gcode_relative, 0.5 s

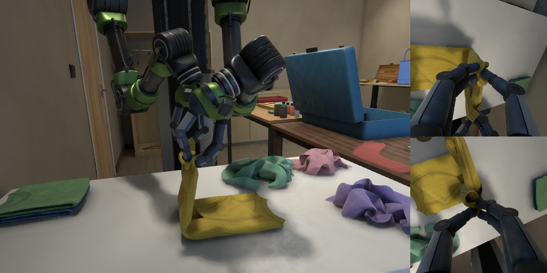R 422 134 984, 15 -20 -97, 12 -97 21, 0, tips 0 -9 144, 12 3 146, -12 4 145. L 543 184 984, 17 -32 -93, 34 -87 36, 0, tips 0 11 145, 12 -6 146, -12 -6 146. Base. Camera 1034 303 1149, -95 -19 -24, -18 98 -4

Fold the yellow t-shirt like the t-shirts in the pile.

T1 G91 G1 X-16.7 Y46.7 Z-14.6 A-3.0 B-0.7 C0.8 S0.0
T2 G91 G1 X-17.8 Y47.2 Z-14.9 A-4.5 B-1.7 C0.5 S0.0
